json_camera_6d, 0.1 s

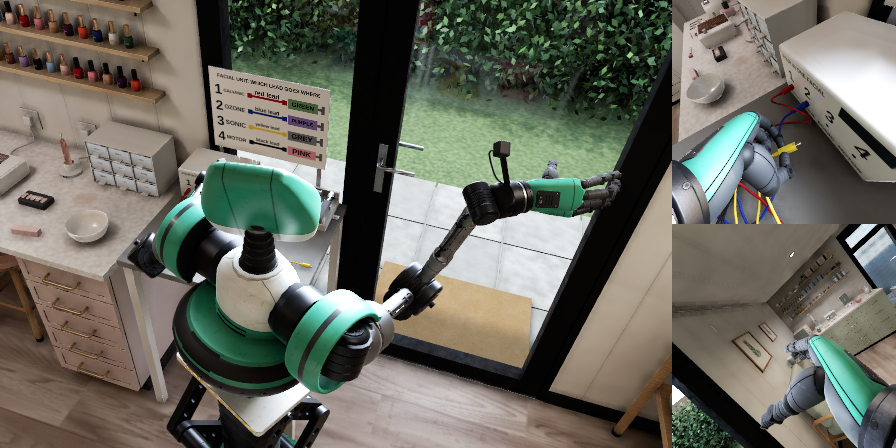R 467 -100 1072, 67 -41 62, 74 29 -61, 96, tips 15 -12 123, 21 106 124, 4 106 125, -13 107 122, -28 104 102. L -435 -47 1939, 24 57 79, 90 18 -40, 0, tips 18 -36 105, 19 -57 107, 7 -46 62, -10 -43 55, -22 -42 50. Base. Camera 1294, 6 -76 -65
{"right": {"position": [0.467, -0.100, 1.072], "rotation": [-0.069, -0.866, -0.496, 0.742, 0.288, -0.606], "gripper": 0.096, "thumb": [0.015, -0.012, 0.123], "index": [0.021, 0.106, 0.124], "middle": [0.004, 0.106, 0.125], "ring": [-0.013, 0.107, 0.122], "little": [-0.028, 0.104, 0.102]}, "left": {"position": [-0.435, -0.047, 1.939], "rotation": [0.370, -0.804, 0.465, 0.899, 0.183, -0.398], "gripper": 0.000, "thumb": [0.018, -0.036, 0.105], "index": [0.019, -0.057, 0.107], "middle": [0.007, -0.046, 0.062], "ring": [-0.010, -0.043, 0.055], "little": [-0.022, -0.042, 0.050]}, "base": [0.000, 0.000, 0.000]}

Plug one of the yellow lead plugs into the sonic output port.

{"right": {"position": [0.467, -0.099, 1.072], "rotation": [-0.068, -0.865, -0.496, 0.742, 0.288, -0.605], "gripper": 0.096, "thumb": [0.015, -0.012, 0.123], "index": [0.021, 0.106, 0.124], "middle": [0.004, 0.106, 0.125], "ring": [-0.013, 0.107, 0.122], "little": [-0.028, 0.104, 0.102]}, "left": {"position": [-0.437, -0.045, 1.954], "rotation": [0.264, -0.829, 0.492, 0.944, 0.118, -0.307], "gripper": 0.000, "thumb": [0.021, -0.058, 0.091], "index": [0.024, -0.036, 0.092], "middle": [0.007, -0.045, 0.062], "ring": [-0.010, -0.042, 0.055], "little": [-0.021, -0.042, 0.051]}, "base": [0.000, 0.000, 0.000]}
